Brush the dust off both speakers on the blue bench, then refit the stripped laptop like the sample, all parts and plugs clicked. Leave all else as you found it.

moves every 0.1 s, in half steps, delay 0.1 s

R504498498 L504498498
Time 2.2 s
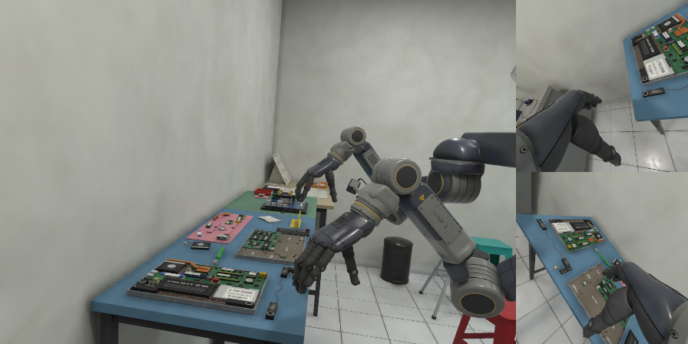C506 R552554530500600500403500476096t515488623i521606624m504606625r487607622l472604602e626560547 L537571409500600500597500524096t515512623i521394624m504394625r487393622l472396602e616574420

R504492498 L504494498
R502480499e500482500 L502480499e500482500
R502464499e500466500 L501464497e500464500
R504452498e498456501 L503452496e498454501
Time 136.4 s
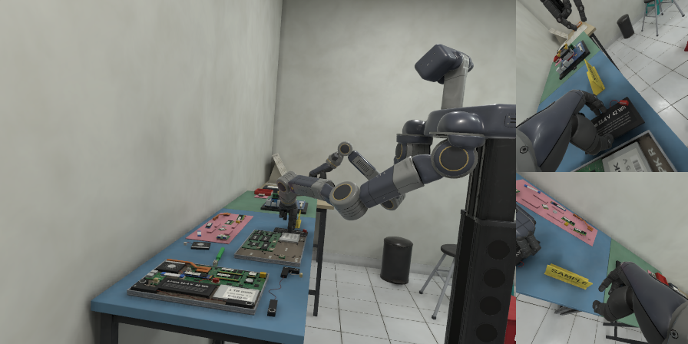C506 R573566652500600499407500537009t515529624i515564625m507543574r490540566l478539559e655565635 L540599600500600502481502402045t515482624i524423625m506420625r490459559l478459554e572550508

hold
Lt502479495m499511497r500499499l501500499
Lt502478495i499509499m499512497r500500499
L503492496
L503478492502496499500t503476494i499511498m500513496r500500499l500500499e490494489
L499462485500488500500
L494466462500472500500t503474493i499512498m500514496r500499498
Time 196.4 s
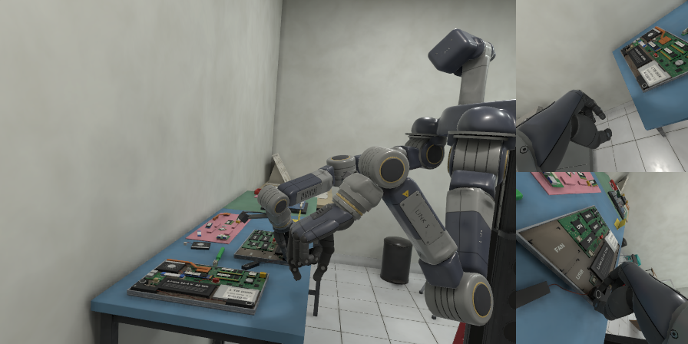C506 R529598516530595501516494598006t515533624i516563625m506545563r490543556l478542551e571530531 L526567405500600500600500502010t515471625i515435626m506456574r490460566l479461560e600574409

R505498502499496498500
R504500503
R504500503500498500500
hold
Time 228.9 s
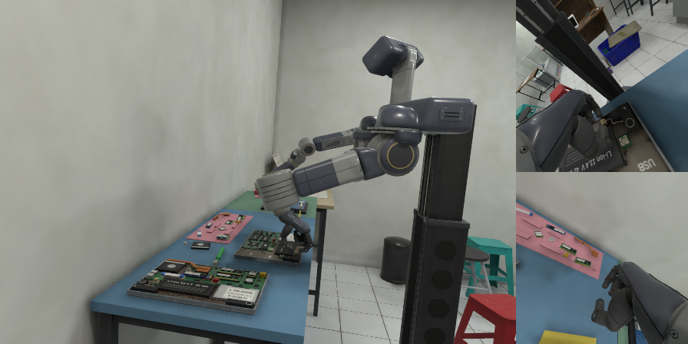C506 R527567642500600499407500538012t518528606i517566608m506543574r490541566l479539560e628494642 L537599527499600498402500519007t518469606i518437608m506457574r490460566l479461559e515538462

L501498497502498499500
hold
L501500497500500500500
Lt500496500i500504500
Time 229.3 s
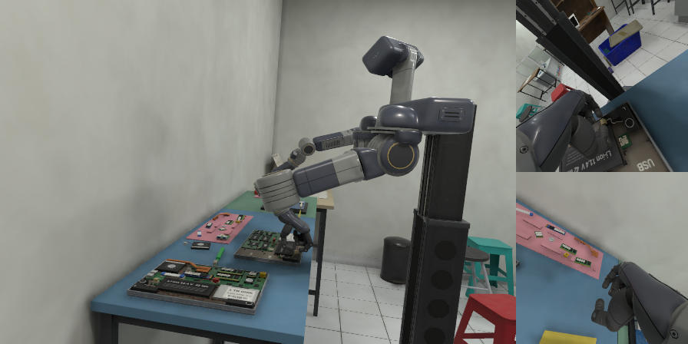C506 R527567642500600499407500538012t518528606i517566608m506543574r490541566l479539560e628494642 L537599527500600498402500518007t518469606i518437608m506457574r490460566l479461559e515538462

Lt500495500i500505500
Li501505500
Li501505500
Lt500499500i501505500
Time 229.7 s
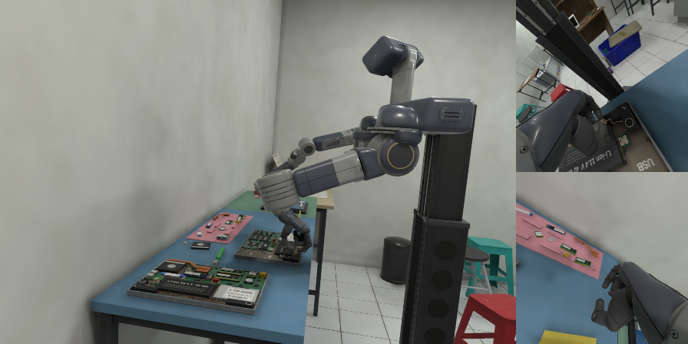C506 R527567642500600499407500538012t518528606i517566608m506543574r490541566l479539560e628494642 L537599527500600498402500518000t518464607i519443608m506457574r490460566l479461559e515538462

Lt500499500i500503500
Lt500501499i500502498
Lt500499498i500502497m500500497r500500497l500500498
L501498497500498500500
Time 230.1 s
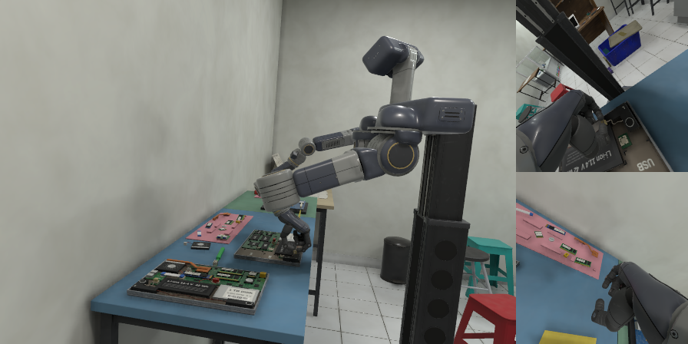C506 R527567642500600499407500538012t518528606i517566608m506543574r490541566l479539560e628494642 L537599527500600498402500518000t517466607i519444608m506457574r490460566l479461559e515538462

L499494498501486502500t500496498i500503499m500500497r500500497l501500497
L494492496501472502500m500500497r500500497
L490494494503456501500m500500497l501499498
L487498493503444501500m500500497r500499498l500500498e516510443
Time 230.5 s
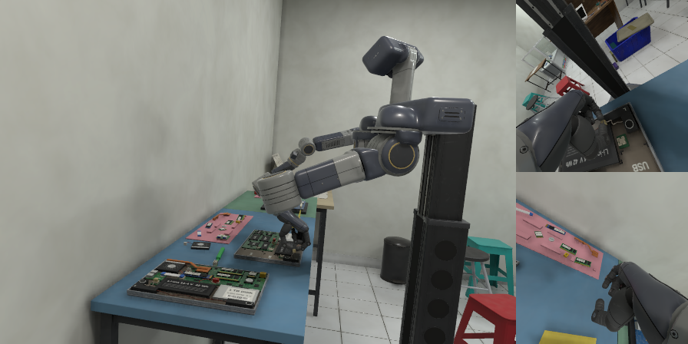C506 R527567642500600499407500538012t518528606i517566608m506543574r490541566l479539560e628494642 L536598527499600498400499503000t517465606i519444608m506457569r490460562l479460556e515538459

L484500495500440500500e518508442
L483500493500438500500m500499498r500499498l500499498e522512442
L486500494503438501500e527514439
L486498494503438501500
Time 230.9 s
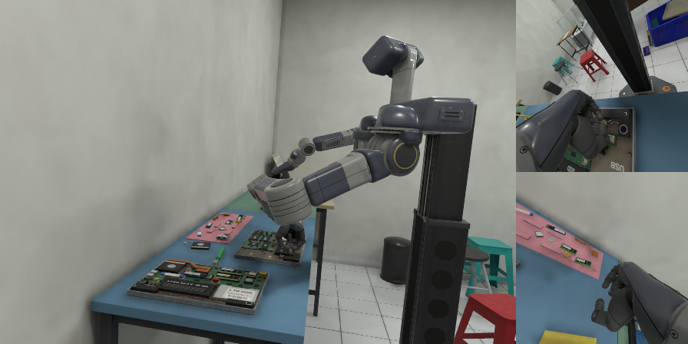C506 R527567642500600499407500538012t518528606i517566608m506543574r490541566l479539560e628494642 L532598526500600498409499458000t517465606i519444608m507456567r490459560l479460554e520541446

L483498493501438502500
L483500493501438502500
L486500494503438501500e534508452
L486498494502440499500
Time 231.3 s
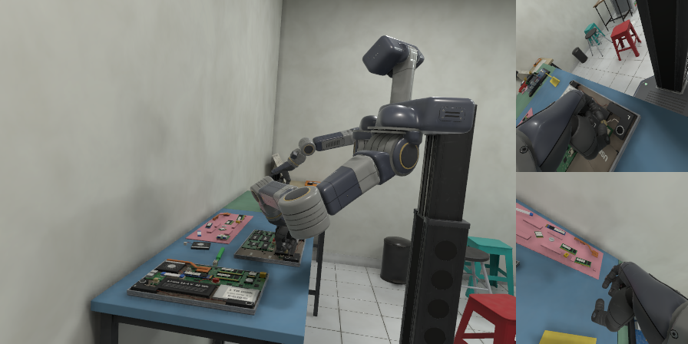C506 R527567642500600499407500538012t518528606i517566608m506543574r490541566l479539560e628494642 L528598525499600499439499421000t517465606i519444608m507456566r490459559l479459553e527544433

L486500494500442500500
L487502496501448502500
L492504497503468501500
L498508496500486500500
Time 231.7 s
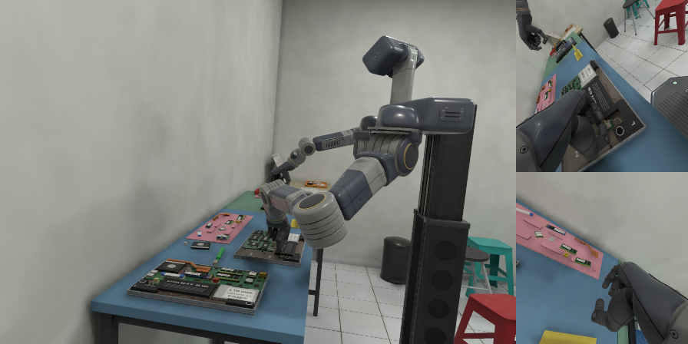C506 R527567642500600499407500538012t518528606i517566608m506543574r490541566l479539560e628494642 L525598524499600500476500403000t517465606i519444608m507456566r490459559l479459553e534546425

hold
L502502499
L502500499500500500500
hold
hold
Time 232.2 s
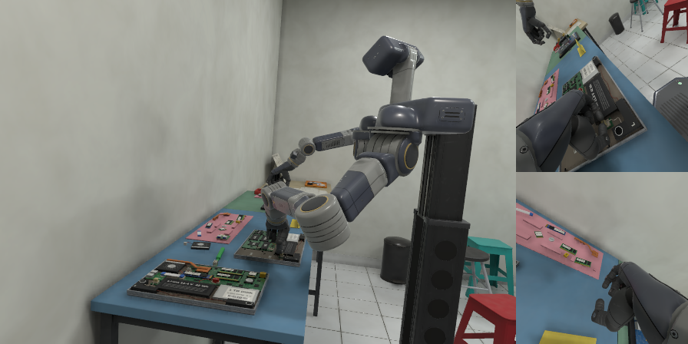C506 R527567642500600499407500538012t518528606i517566608m506543574r490541566l479539560e627494642 L525599524500600500479500402000t517465606i519444608m507456566r490459559l479459553e536547424

L504504498
L504506500
L503506501
L502504499
L502502499502500499500
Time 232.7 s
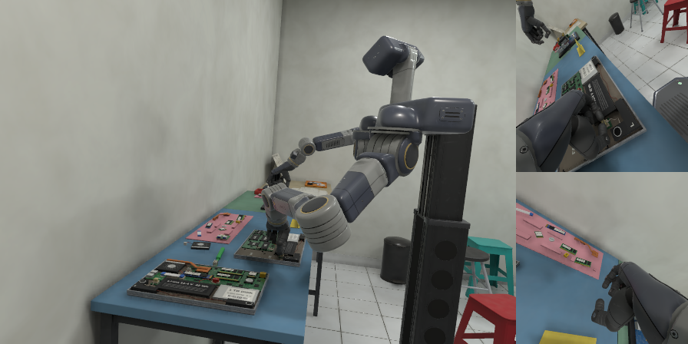C506 R527567642500600499407500538012t518528606i517566608m506543574r490541566l479539560e627494642 L525601524500600500479500402000t517465606i519444608m507456566r490459559l479459553e536547425

hold
Lt501497499
hold
hold
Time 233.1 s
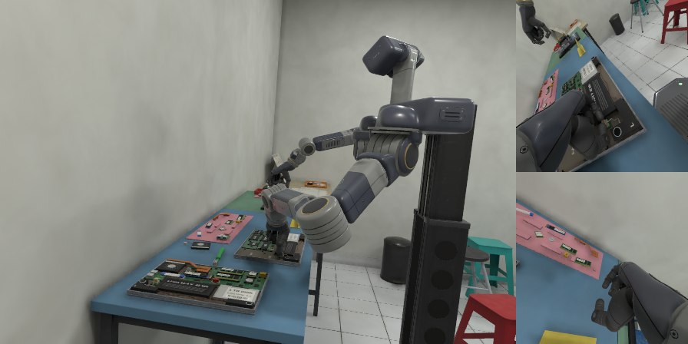C506 R527567642500600499407500538012t518528606i517566608m506543574r490541566l479539560e627494642 L525601524500600500479500402000t517465606i519444608m507456566r490459559l479459553e536548425

L502502499
L502504499
hold
hold
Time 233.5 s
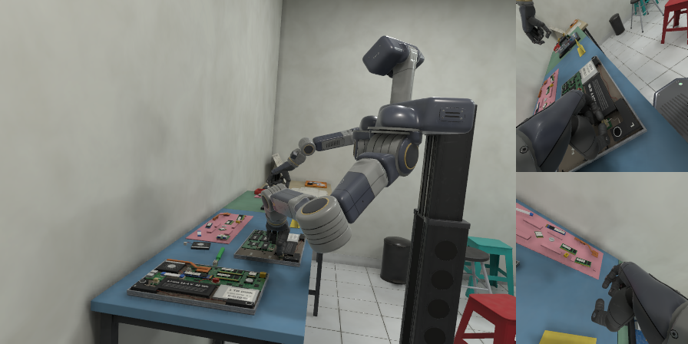C506 R527567642500600499407500538012t518528606i517566608m506543574r490541566l479539560e627494642 L525601524500600500479500402000t517465606i519444608m507456566r490459559l479459553e536548425

Lt500499500i500502499
Lt499500500i500501500
Lt500502500i500498500
Lt500503500i500497500
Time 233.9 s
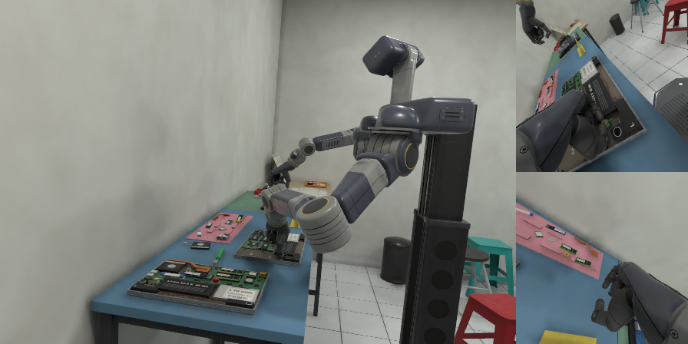C506 R527567642500600499407500538012t518528606i517566608m506543574r490541566l479539560e627494642 L525601524500600500479500402000t517465606i519445608m507456566r490459559l479459553e536548425

Lt500503500i499496500
Lt500502500
L504490498t500499500
L504472498e490482498
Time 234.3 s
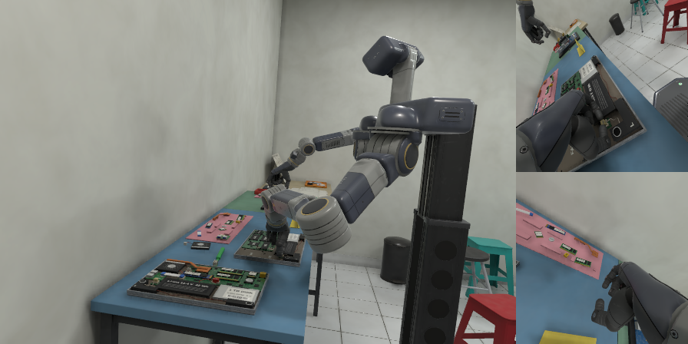C506 R527567642500600499407500538012t518528606i517566608m506543574r490541566l479539560e627494642 L525601524500600500479500402005t517469606i518441608m507456566r490459559l479459553e536548425

L501462497i500498500m500501503r500500502l500500502
L501460497m500501505r500501505
L502468499t501500501m500500506
L502482499m500500505r500501504l500500502
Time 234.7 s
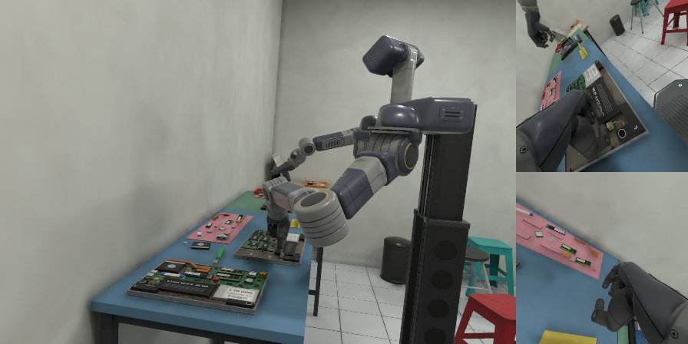C506 R527567642500600499407500538012t518528606i517566608m506543574r490541566l479539560e627494642 L525594524500600500479500402004t517467606i518439608m507457569r490459561l478459555e535544424

hold
L501498497r500500502
Ll500500501
Ll501502503
hold
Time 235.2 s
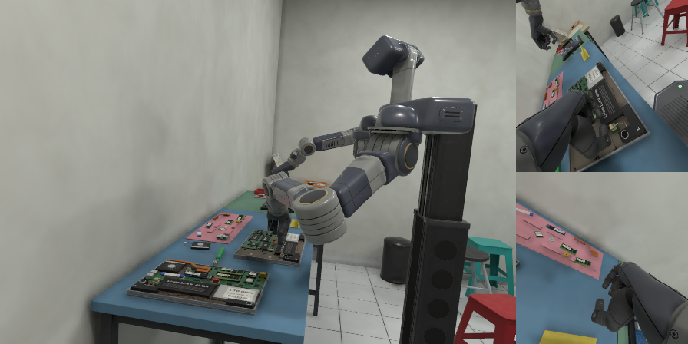C506 R527567642500600499407500538012t518528606i517566608m506543574r490541566l479539560e627494642 L525592524500600500479500402005t518467607i518439608m507457574r490460566l478459557e534543424

L490500507500490500500t499508501i499492500l500501501
L470500524500472500500t498514501i498487500l500500501
L450502539500456500500
L438502547501444502500t499507500
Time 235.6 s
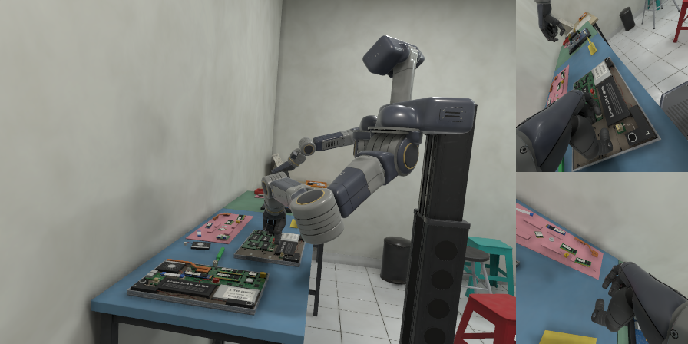C506 R527567642500600499407500538012t518528606i517566608m506543574r490541566l479539560e627494642 L520592528500600500493500400019t517477608i517429608m507457574r490460566l479461560e533544426

L436502550501438502500t500502499
L434502551501438502500e473514554
L432502552501438502500e473514563
L432500552501438502500e477516570
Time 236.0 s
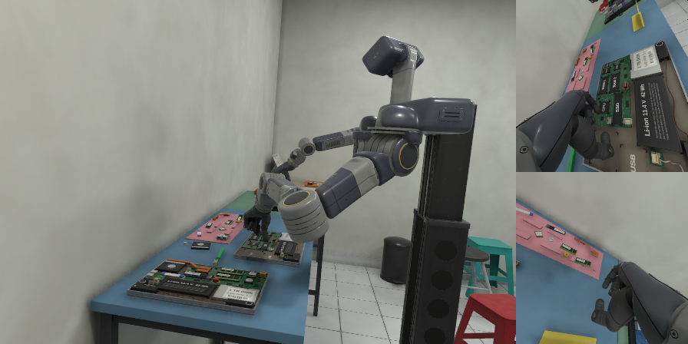C506 R527567642500600499407500538012t518528606i517566608m506543574r490541566l479539560e627494642 L505593539500600500538500408025t516481607i516426608m507457574r490460566l479461560e528547436

L432502552503438501500e479516578
L432502552501438502500e480510584
L431502550501436502500e479502591
L431502550501436502500e482494597
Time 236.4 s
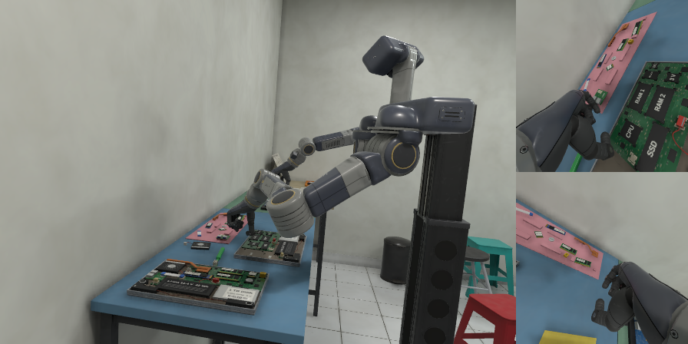C506 R527567642500600499407500538012t518528606i517566608m506543574r490541566l479539560e628494642 L490593551500600501576500435025t516481607i516426608m507457574r490460566l479461560e522549452

L435502549501440502500e487488598
L440500546501446502500e492482596
L456500533501458502500
L477498516501476502500
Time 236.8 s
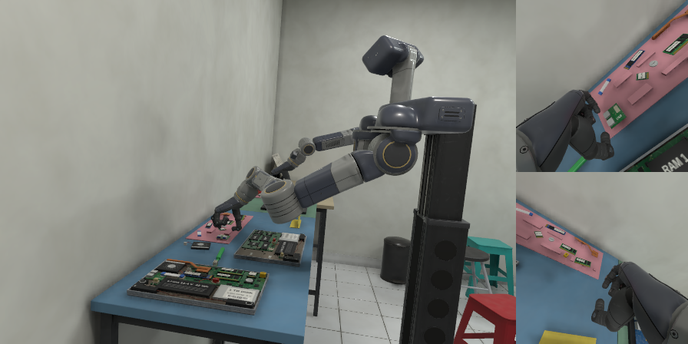C506 R527567642500600499407500538012t518528606i517566608m506543574r490541566l479539560e628494642 L476594561500600501596500473025t516481607i516426608m507457574r490460566l479461560e519547473

L491498505501490502500
L497498499
L499498498500498500500
hold
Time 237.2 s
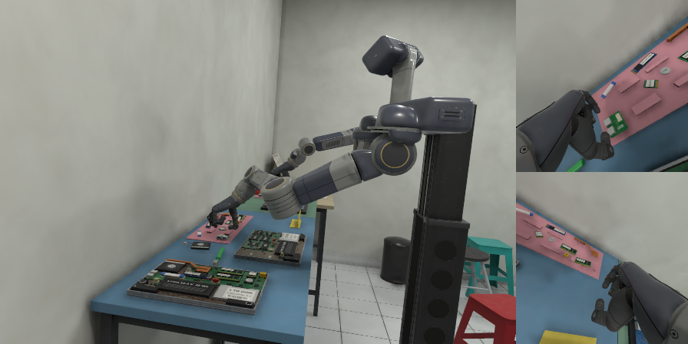C506 R527567642500600499407500538012t518528606i517566608m506543574r490541566l479539560e628494642 L473594563499600502598501480025t516481607i516426608m507457574r490460566l479461560e519546479

hold
hold
hold
L503524496498500501500
L503546496496500500500
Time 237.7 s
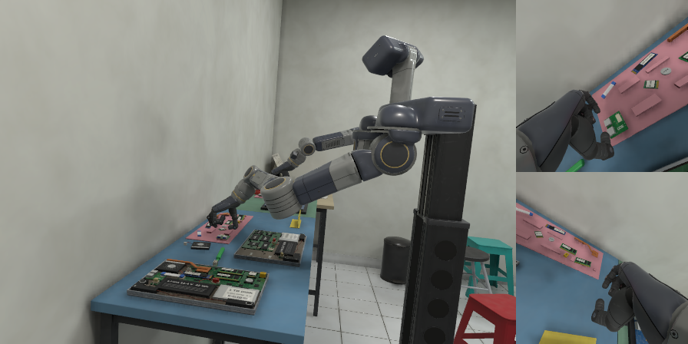C506 R527567642500600499407500538012t518528606i517566608m506543574r490541566l479539560e628494642 L473595563499600501598501481025t516481607i516426608m507457574r490460566l479461560e519546480

L501542497
L501522497
L501508497
hold
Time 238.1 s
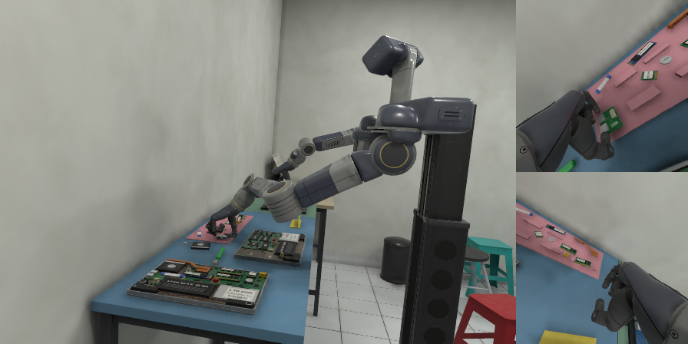C506 R527567642500600499407500538012t518528606i517566608m506543574r490541566l479539560e628494642 L473602563500600499598500481025t516481607i516426608m507457574r490460566l479461560e520548481

hold
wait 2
Lt501496500i501505500
hold
Lt500496500i500505500
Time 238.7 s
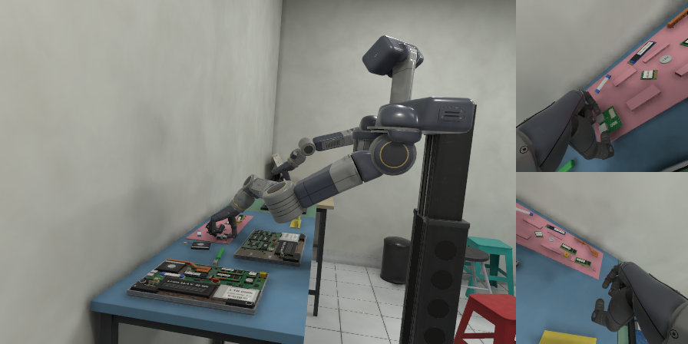C506 R527567642500600499407500538012t518528606i517566608m506543574r490541566l479539560e628494642 L473602563500600499598500481022t517479607i517428608m507457574r490460566l479461560e521549481

Li500505500
Lt499502499i500501499l500500499
Lt500500499i501503498m500500498r500500498l500500498
L503490496t500498499m500500497r500500497l501500497
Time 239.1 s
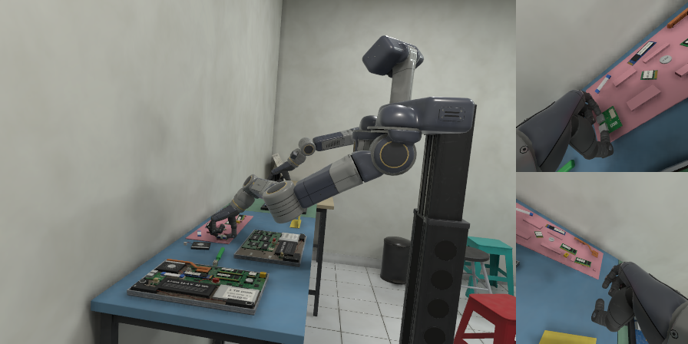C506 R527567642500600499407500538012t518528606i517566608m506543574r490541566l479539560e628494642 L473602563500600499598500481020t516479606i517431608m507457574r490460566l479461560e521548481

L503476496t501496499i501504499m500500497
L501464497m500500497r500500497l501500497
L501458497t500497499m500500497r500500497e488478499
L502464499i500505499m500500497l500500498
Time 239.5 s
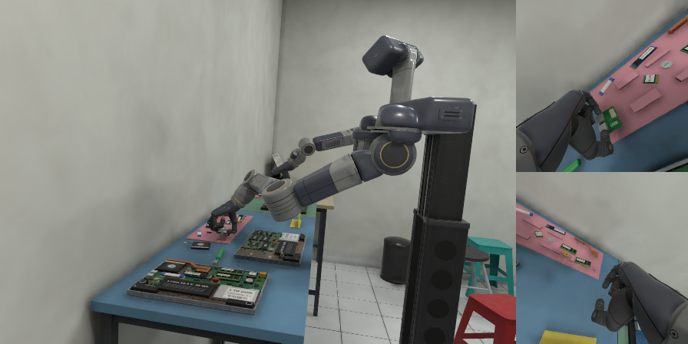C506 R527567642500600499407500538012t518528606i517566608m506543574r490541566l479539560e628494642 L473597563500600500598500481018t517477606i518431607m507456570r491460562l479461556e520547480

L502482499m500500497r500500497l500500498
L502494499m500500497
hold
Lm500499498r499499499l500499499
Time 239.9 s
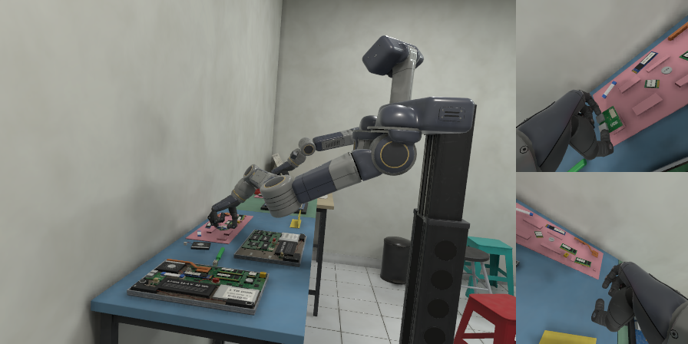C506 R527567642500600499407500538012t518528606i517566608m506543574r490541566l479539560e628494642 L473593563500600499598500481018t517477607i517431608m507456565r490460559l479460553e518545480

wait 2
L526498471502502499500r500499499l500499499
L553498442504502498500
L568500421504500500500e515536414
L575500413504500500500r500498499e523536408
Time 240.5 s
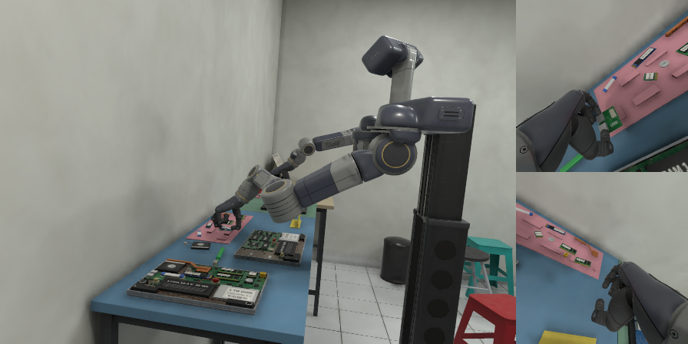C506 R527567642500600499407500538012t518528606i517566608m506543574r490541566l479539560e628494642 L479593557500600501598500480018t517477607i517431608m507455564r490459558l478459552e519548473

L579500408504502498500e532536408
L580500410504502498500e542536409
L580500410504500498500e552534411
L578500411504500498500e559528412
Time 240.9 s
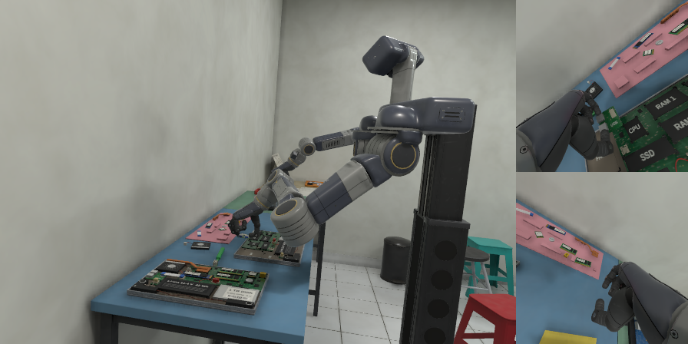C506 R527567642500600499407500538012t518528606i517566608m506543574r490541566l479539560e628494642 L496593539500600505598501479018t517477607i517431608m507455564r490457557l478459552e527556452

L574506416504502498500e562520415
L567512424504502498500e560510420
L548520449
L525528474501500497500
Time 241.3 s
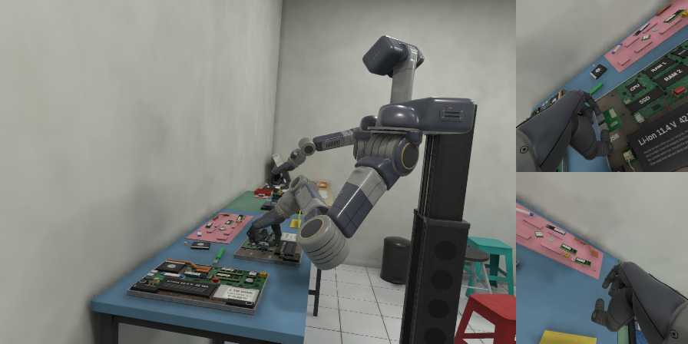C506 R527567642500600499407500538012t518528606i517566608m506543574r490541566l479539560e628494642 L513595520500600508598501478018t517477607i517431608m507455564r490457557l478459552e543561431

L508524489
L503514496
L501506497
hold
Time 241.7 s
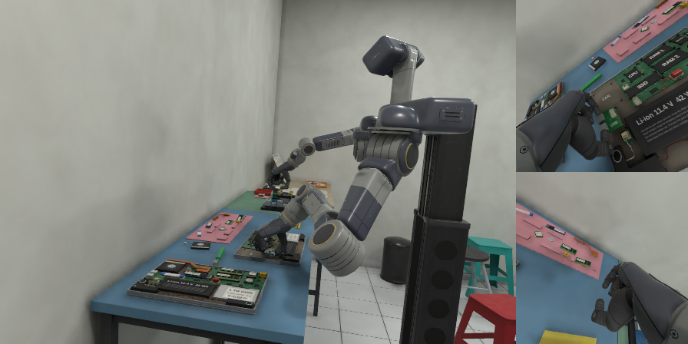C506 R527567642500600499407500538012t518528606i517566608m506543574r490541566l479539560e627494642 L515600518502600509598500478018t517477607i517431608m507455564r490457557l478459552e545562430

hold
hold
L502506499501498497500
L503512501501498493500
L502510499
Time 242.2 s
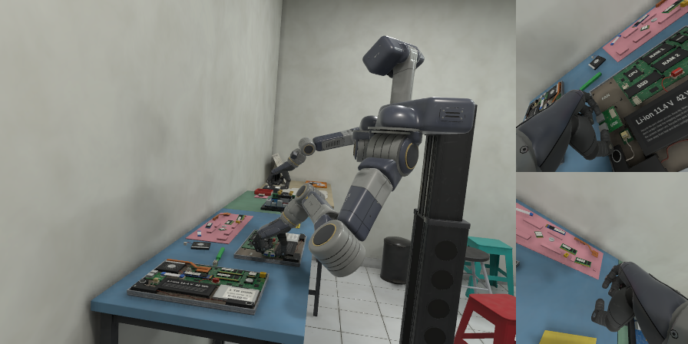C506 R527567642500600499407500538012t518528606i517566608m506543574r490541566l479539560e627494642 L515600518502600509598499479018t517477607i517431608m507455564r490457557l478459552e546562430

L502506499
hold
hold
L501502497i501504499
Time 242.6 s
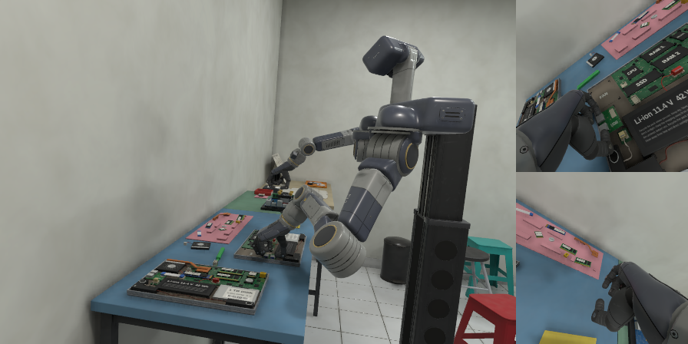C506 R527567642500600499407500538012t518528606i517566608m506543574r490541566l479539560e627494642 L515602518505599509598497479018t517477607i517431608m507455564r490457557l478459552e546562430

Lt500499500i500501500
Lt500501500i500499500
Lt500503500i500498500
Lt500504500i500497500
hold
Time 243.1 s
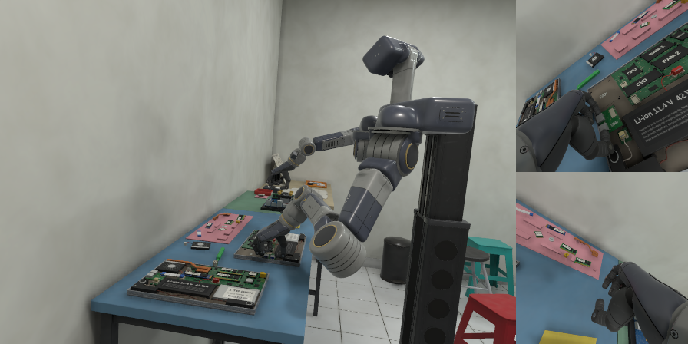C506 R527567642500600499407500538012t518528606i517566608m506543574r490541566l479539560e627494642 L515602518505599509598497479021t517478606i517429608m507455564r490457557l478459552e546562430

L502496499
L502480499
L501462497t499499500i499499500m500501502r500501502l500500502
L501456497m500501505r500502503l500500503
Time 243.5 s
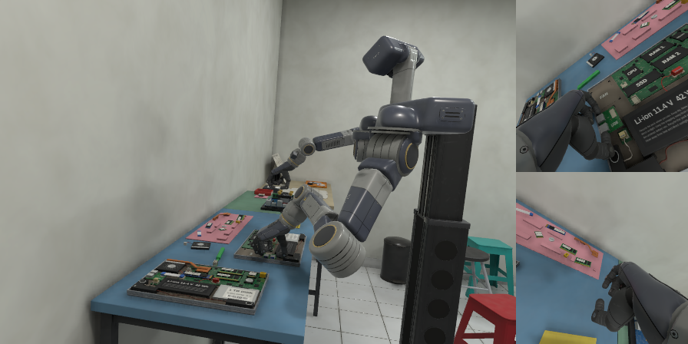C506 R527567642500600499407500538012t518528606i517566608m506543574r490541566l479539560e627494642 L515600518505599509598497479024t517481607i517428608m507455564r490457557l478459552e546562430

L502460499m500500506r500501503l500500503
L502474499m500500506r500503504l501502504
L501488497m500500505r500502504
Ll500500502
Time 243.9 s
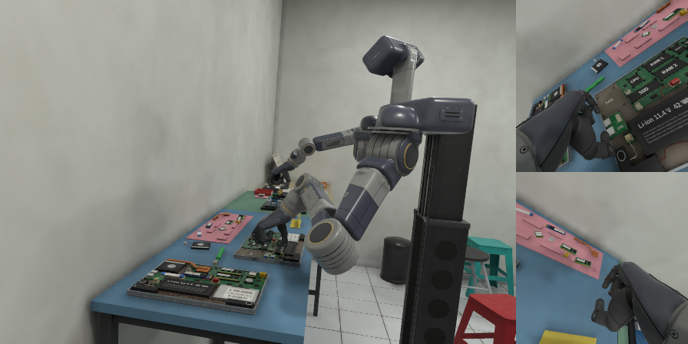C506 R527567642500600499407500538012t518528606i517566608m506543574r490541566l479539560e627494642 L515592518505599509598497479023t516480607i516427608m507456572r490460562l479460557e543561432

Lr500500502l500500502
hold
Lr500499502
hold
Rt513506503i499508503m499500506r500499501
Rt535523500i500534510m498511531r500498515l500499504
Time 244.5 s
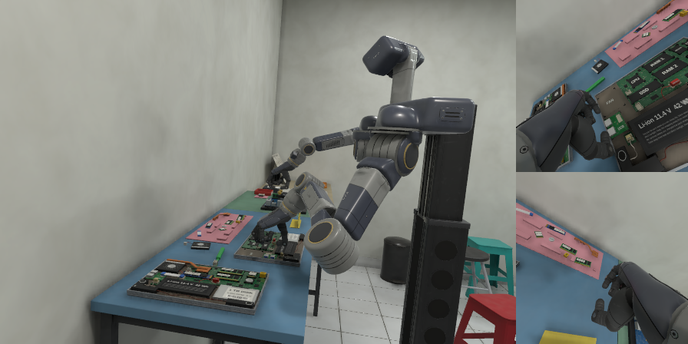C506 R527567642500600499407500538012t518528606i517566608m506543574r490541566l479539560e627494642 L515592518505599509598497479023t516480607i516427608m507456574r490460565l479461559e543561432

Rt546541489i502561500m497553550r497523547l496508529
Rt535554475i509562487m498597528r493575548l487542544
Rt507555467i508541480m500597494r493604512l479576524
Rt489539474i507515489l484574496
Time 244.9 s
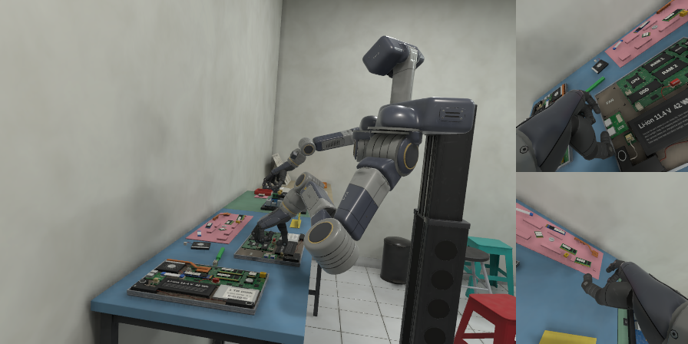C506 R527567642500600499407500538029t566565599i519625611m503593627r487563614l475547591e627494642 L515592518505599509598497479023t516480607i516427608m507456574r490460566l479461559e543561432

Rt488520486i503504496m501513491r500527487l494535490
Rt493504500i502497504m500492507r500502498l500510493
Rt496492511i503491509m500449522r501478514l501493505
Rt490484517i503479517m501405497r504426510l507459512
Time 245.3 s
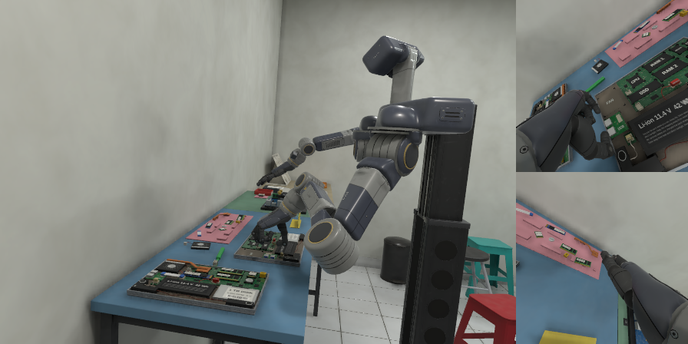C506 R527567642500600499407500538024t558603574i526640600m504646609r483637605l459615593e627494642 L515592518505599509598497479023t516480607i516427608m507456574r490460566l479461559e543561432

Rt481479516i502475517m501407456r507403472l516426490
Rt479483510m500444442r506428441l516433461
Rt485493503i500490505m500486462l516467454
Rt493498500i500495502l506495471
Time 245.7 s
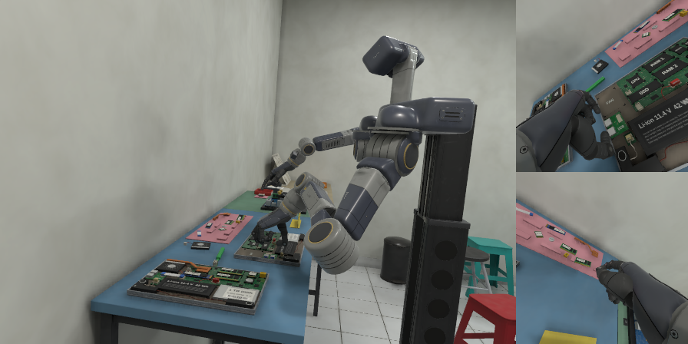C506 R527567642500600499407500538000t536581594i529613620m505540574r490537572l477538573e627494642 L515592518505599509598497479023t516480607i516427608m507456574r490460566l479461559e543561432

Rt499497500m500500493r500501494l501500492
R496500496500498500500m500501495l500500497
R470512486500488504500l500500498
R441524472497478513500t500499501
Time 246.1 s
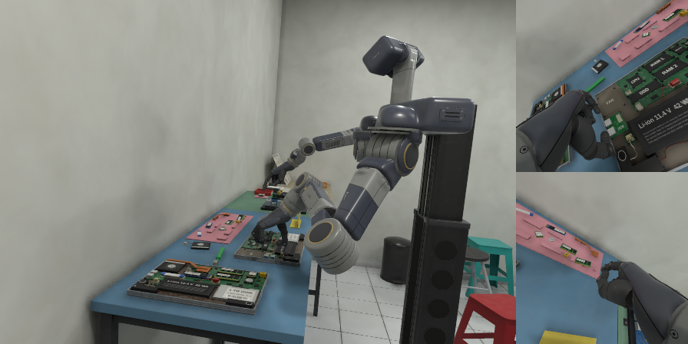C506 R527567642500600499407500537000t533579593i529610621m505540565r490538559l478537557e627494642 L515592518505599509598497479023t516480607i516427608m507456574r490460566l479461559e543561432

R418534463497472517500e447554524
R408538459498468519500e430558522
R403540455498466519500e426562517
R405540454499466521500e427566510
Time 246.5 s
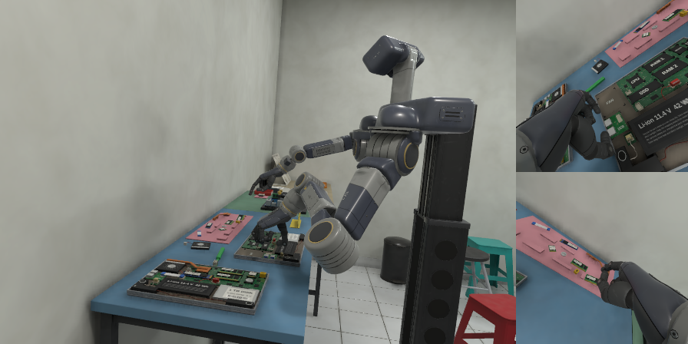C506 R510574635489599496402490518000t533578594i529610621m505540564r490538559l478537555e615505647 L515592518505599509598497479023t516480607i516427608m507456574r490460566l479461559e543561432

R404540457502466521500e425572502
R404540457502466521500e423578494
R403538455505466522500
R405540458505468522500
